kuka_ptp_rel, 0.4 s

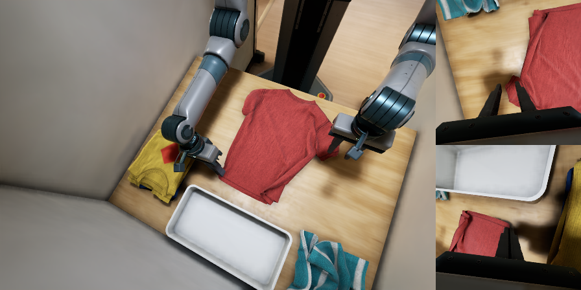R joints 25 -3 10 66 18 -85 -2, 652 -163 22, 14 40 -90, -10 -90 -42, 2. L joints 13 9 -20 106 13 -113 15, 503 180 109, 3 2 -100, -15 -99 -2, 39. Torso joints 930. Camera 789 -23 812, -27 -21 -94, -31 94 -12

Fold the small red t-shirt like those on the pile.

R: PTP_REL {A1 0.04, A2 0.01, A3 0.00, A4 -0.09, A5 0.00, A6 0.03, A7 0.00}
R: GRIP(0.6)
L: PTP_REL {A1 -0.83, A2 1.01, A3 0.80, A4 1.29, A5 1.06, A6 -0.70, A7 -0.65}
